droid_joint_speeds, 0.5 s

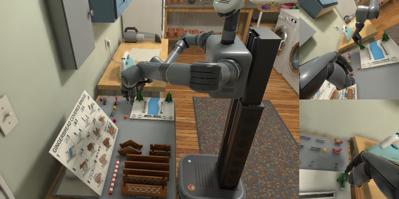R joints 38 69 -63 130 27 -71 107, 532 -156 871, 2 26 -96, 91 -40 -9, 0, tips 18 37 123, 24 55 124, 6 45 63, -14 43 56. L joints 107 86 -107 124 119 -36 -22, 532 156 1007, -1 -1 -100, -43 90 0, 18, tips 17 -29 124, 25 -64 125, 6 -64 124, -13 -40 67. Torso joints 641. Base. Camera 347 1065 1638, 8 -82 -56, -100 -9 -1

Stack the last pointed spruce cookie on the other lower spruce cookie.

[0.00, 0.00, 0.00, 0.00, 0.00, 0.00, 0.00, 1.00, -0.004, -0.023, 0.007, 0.002, 0.023, 0.006, 0.000, 0.000, 0.000, 0.000, 0.000, 0.000, -0.25, 0.26, 0.02, 0.17, 0.10, -0.02, -0.52, 0.81, 0.000, 0.000, 0.000, 0.000, 0.000, 0.000, 0.000, 0.000, 0.000, 0.000, 0.000, 0.000, 0.000, 0.000, 0.000, 0.000]
